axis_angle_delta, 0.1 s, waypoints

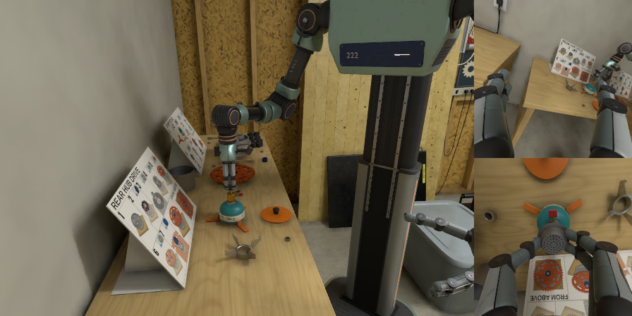R 406 -346 150, 0 0 -100, 71 71 0, 32, tips 0 -25 145, 12 24 146, -12 23 146. L 473 255 212, 58 -81 -7, -74 -56 38, 126, tips 0 75 145, 12 -74 147, -12 -74 147. Base. Camera 1047 333 598, -66 -66 -36, -69 72 -5

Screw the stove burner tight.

right position: 0.0 0.1 -0.1; rotation: 0.00 0.00 -1.00 28.0; gripper: 1.7; thumb: 0.0 1.3 -0.4; index: 0.0 -1.1 -0.3; middle: 0.0 -0.8 -0.3
left position: -0.1 0.0 0.0
base: 0.0 0.1 0.0
